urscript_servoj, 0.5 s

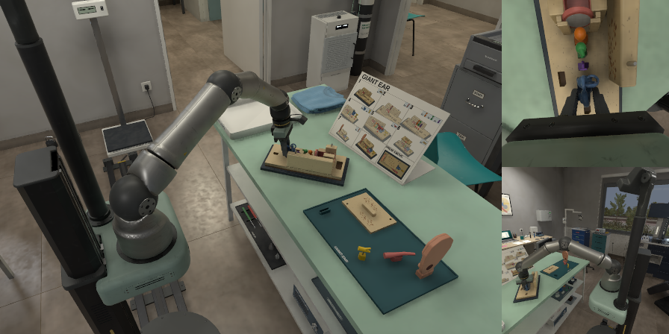R joints -25 60 6 67 -19 52 84, 645 289 59, 12 -12 -98, -69 -72 1, 27. Torso joints 571. Base. Camera 48 -720 920, 31 71 -63, 91 -42 -2
servoj([-0.4449, 1.0424, 0.1068, 1.1639, -0.3312, 0.9158, 1.4603])
rq_move(193)
set_torso([0.571])
set_base([0.000, 0.000, 0.0000])

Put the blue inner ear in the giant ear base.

servoj([-0.4485, 1.0590, 0.1019, 1.1602, -0.3330, 0.9032, 1.4644])
rq_move(170)
set_base([0.000, 0.000, 0.0001])
